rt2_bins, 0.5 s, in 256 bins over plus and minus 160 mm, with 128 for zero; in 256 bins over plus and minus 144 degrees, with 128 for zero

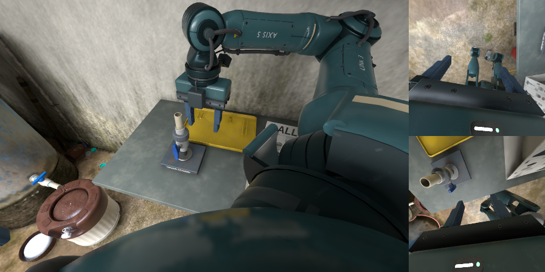R 304 -272 1065, -1 0 -100, -92 -39 1, 60. L 313 163 1096, 0 0 -100, 0 -100 0, 110. Base. Head -45 46. Camera 86 -57 1335, 49 -49 -72, -71 -71 0

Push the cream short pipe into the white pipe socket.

1 128 128 128 128 128 128 116 128 128 128 128 128 128 0 128 128 128 128 128
